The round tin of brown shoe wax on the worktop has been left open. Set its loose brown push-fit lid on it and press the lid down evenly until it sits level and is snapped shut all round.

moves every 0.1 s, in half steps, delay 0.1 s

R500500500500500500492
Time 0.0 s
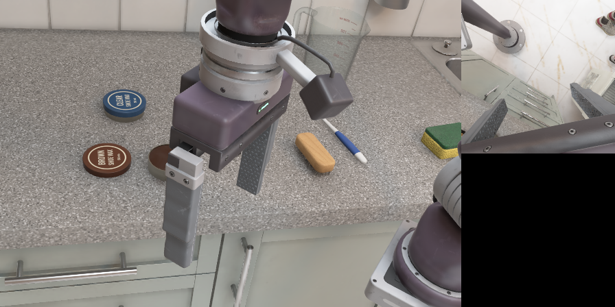C538 R509595346500600500446500416110e568520365

R494504514
R484512536
R470522562
R460528582
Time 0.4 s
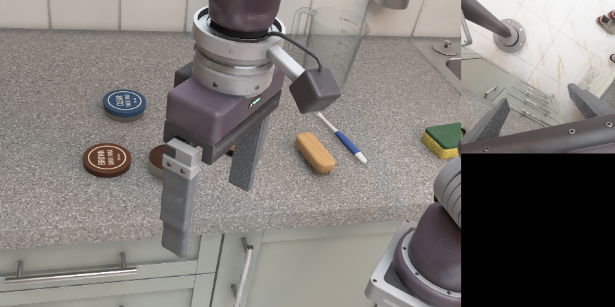C538 R506597352500600500446500416102e566520366

R452532594
R452534598
R452536600
R452536600
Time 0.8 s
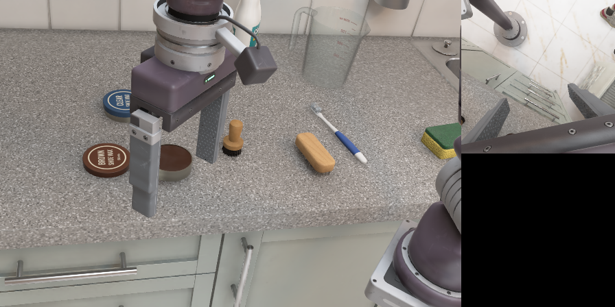C538 R497604371500600499446500416102e557523370

R452536598
R452538598
R452540598
R452542598
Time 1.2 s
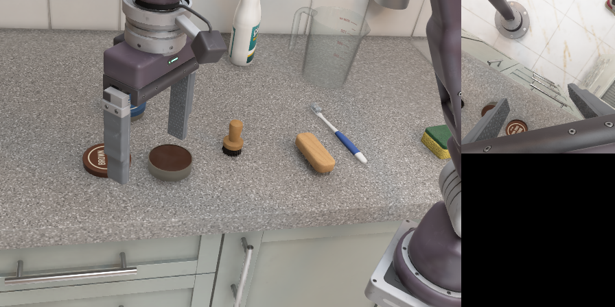C538 R487611390500600499446500416102e546529376

R452544596
R452546596
R452548594
R454552592
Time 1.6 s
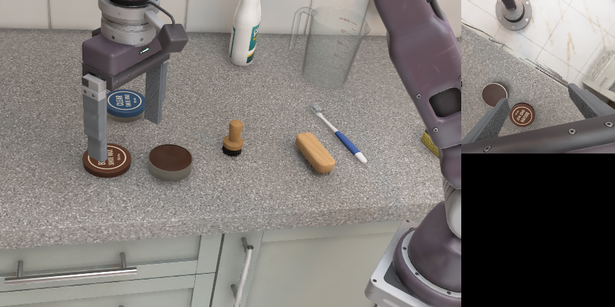C538 R478620409500600499446500416102e534539386

R456558590
R456566586
R462566572
R472564552
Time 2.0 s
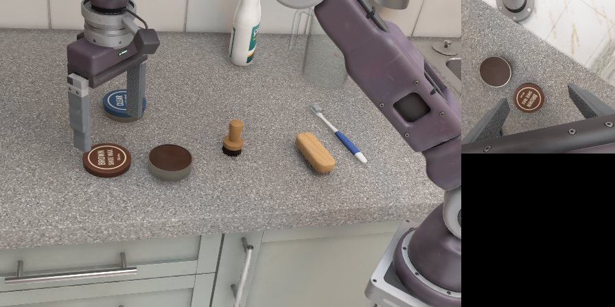C538 R470632426501600499446500416102e524553397

R482552532
R490536514
R496518504
hold
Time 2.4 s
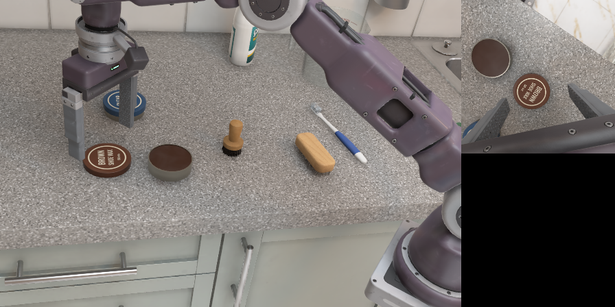C538 R468640430500600500446500416102e521559400

R500502500
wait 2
R500500502
R502506510
R506514518
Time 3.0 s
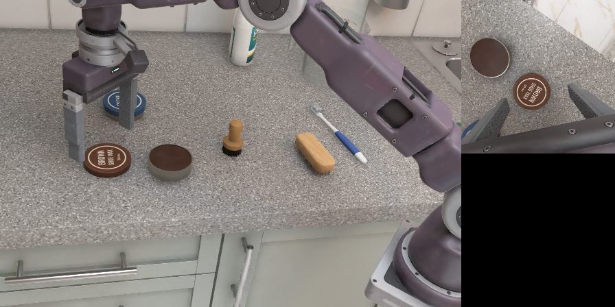C538 R468641431500600500446500416102e521559400

R506534518
R504550512
R504554506
R502544504500500500488
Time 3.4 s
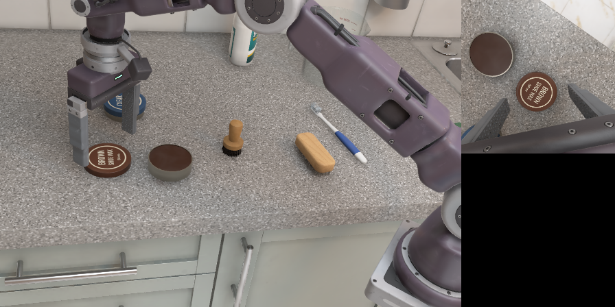C538 R469648433500600500446500416102e520563403

R500530502
R500518500
hold
hold
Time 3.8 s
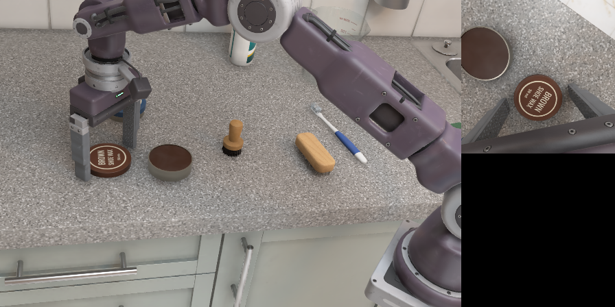C538 R469654434500600500446500416090e519564403

hold
R500500500500500500460
R500500500500500500460
R500500500500500500490
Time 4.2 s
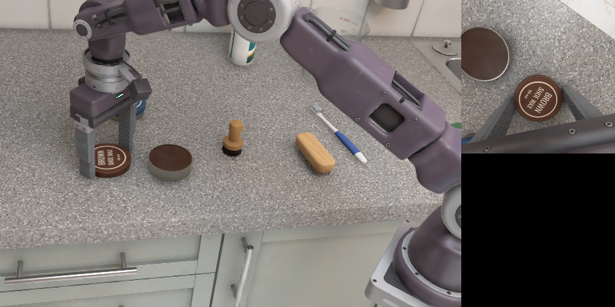C538 R469654434500600500446500416080e519564403

R500500500500500500490
R500500500500500500490
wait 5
R502482500
R508464502
R526442502
R550430502
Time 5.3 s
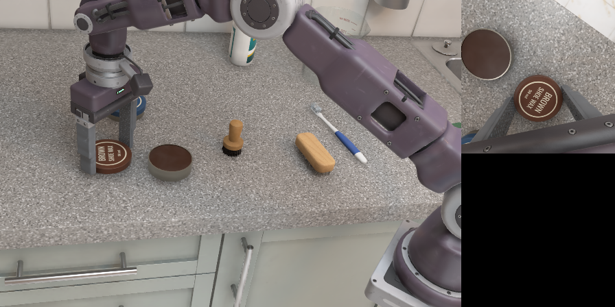C538 R470649434500600500446500416080e521560402

R578434502
R598452502
R594478502
R578494504
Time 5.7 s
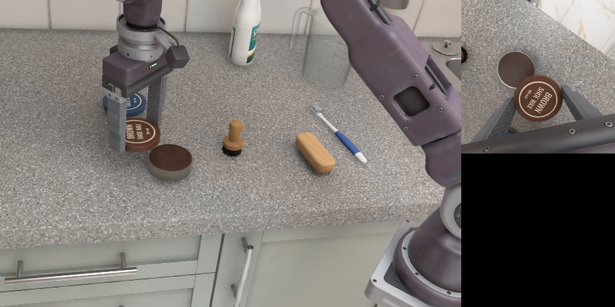C538 R486638434499600500446500416080e534544401

R550506502
R526508500
R508506500
hold
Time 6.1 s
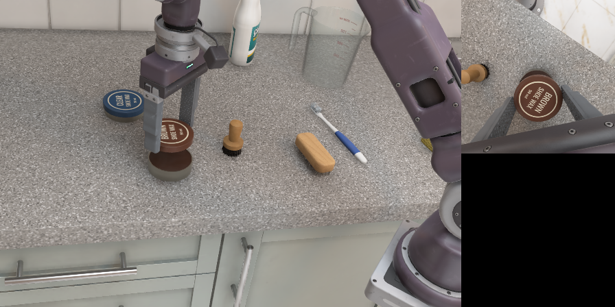C538 R495638435500600500446500416080e537541400

hold
hold
hold
R502518498
R506534496
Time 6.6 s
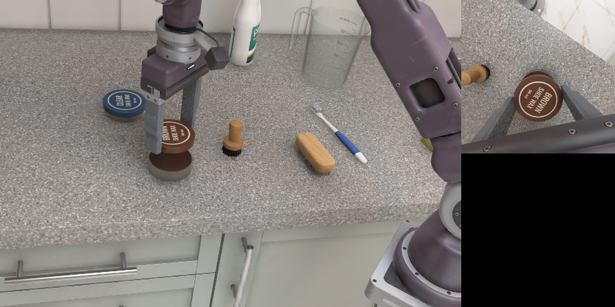C538 R495639435500600500446500416080e537541401

R506542496
R504536498
R500526500
R500516500
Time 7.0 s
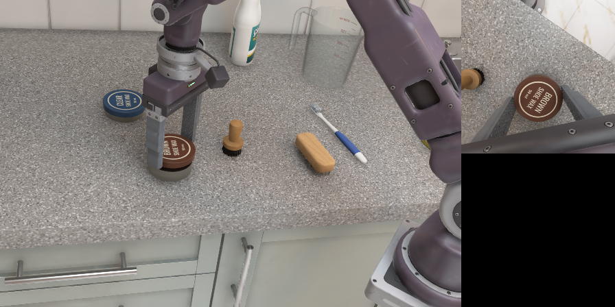C538 R496647434500600500446500416080e534544402

R500512500
R500512500
R500512500
R500512500
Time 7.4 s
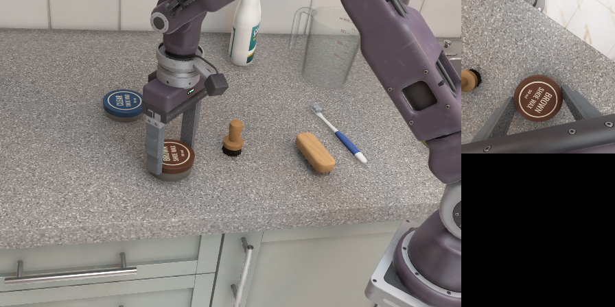C538 R496649434500600500446500416080e533545402

hold
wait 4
R500502500500500500510
hold
hold
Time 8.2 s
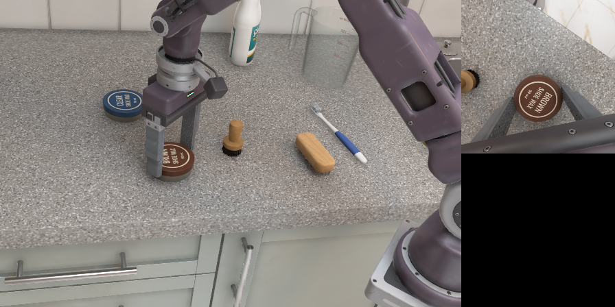C538 R496650434500600500446500416083e533545402

hold
R500492500
R500476500
R498472500500500500460
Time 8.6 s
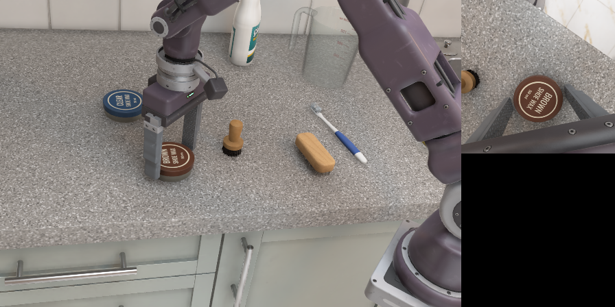C538 R496649434500600500446500416090e534544402

R500484500500500500460
R500496500500500500460
hold
R500500500500500500461
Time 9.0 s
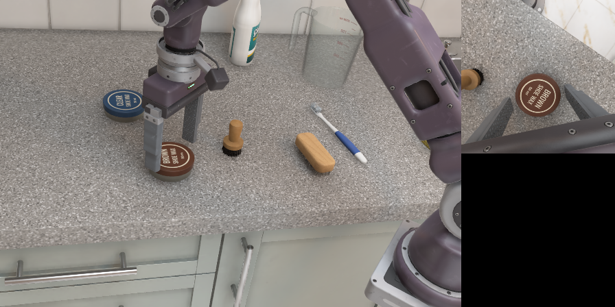C538 R495646434500600500446500416076e535543401

hold
hold
hold
R500504500
R500510500
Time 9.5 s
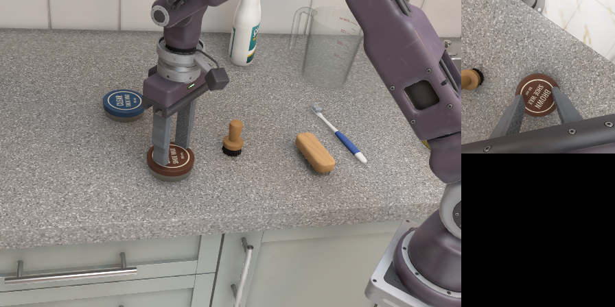C538 R495646434500600500446500416048e534543401

R500514500
R500516500
R500516500
R500518500
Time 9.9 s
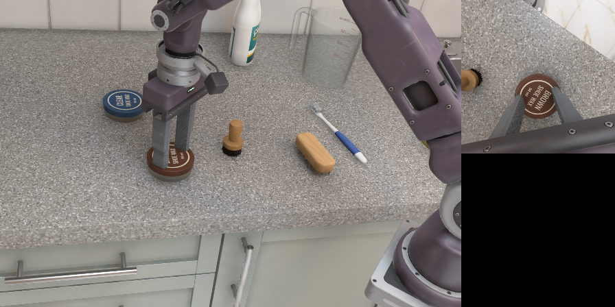C538 R495648434500600500446500416048e534544402

R500518500
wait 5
R500500500
R500482500500500500540
R500460500500500500540
R500442500500500500540
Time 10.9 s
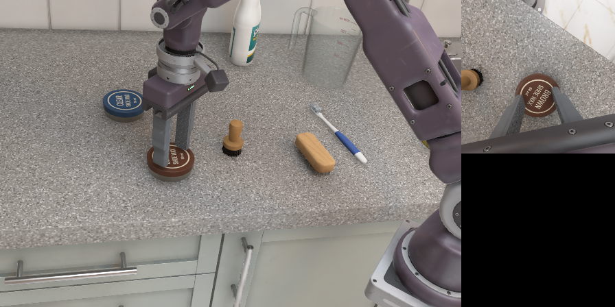C538 R495645434500600500446500416048e535543401

R500428500500500500540
R500422500500500500540
R500424500500500500526
R500434500
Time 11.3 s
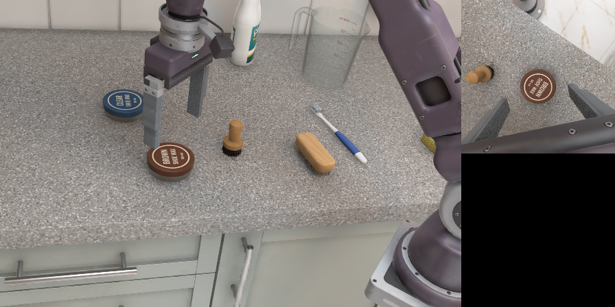C538 R496630434500600500446500416110e540537398

R498450500
R500464500
R500482498
hold
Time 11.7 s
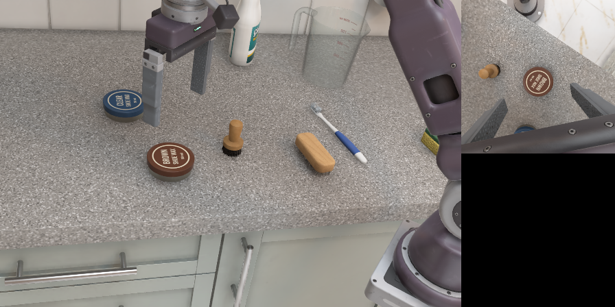C538 R495622434500600500446500416110e542535397

R500500500
hold
hold
hold
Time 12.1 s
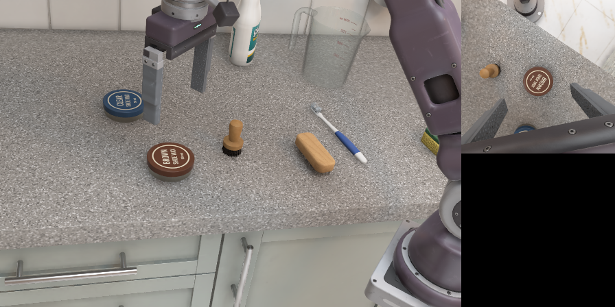C538 R495622434500600500446500416110e542536398

hold
hold
hold
hold
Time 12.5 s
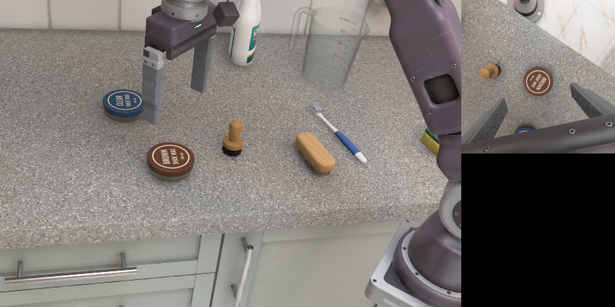C538 R495622434500600500446500416110e542536398

done
